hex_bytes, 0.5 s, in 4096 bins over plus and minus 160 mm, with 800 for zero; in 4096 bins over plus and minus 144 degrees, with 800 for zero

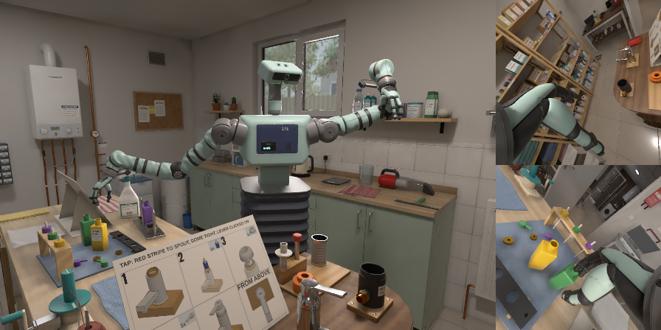R -655 384 1272, 1 100 -1, -54 0 -84, 38, tips 13 14 104, 18 65 106, 3 64 105. L 517 10 1092, 0 100 0, -9 0 100, 81, tips 13 10 103, 18 -89 104, 3 -90 105. Base. Camera 571, 0 17 99, 100 1 0

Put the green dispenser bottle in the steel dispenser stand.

76CB2D8D78027FC90E86B8008008008008008008008008008057F1802800800800000800800800800800800800800800800800800
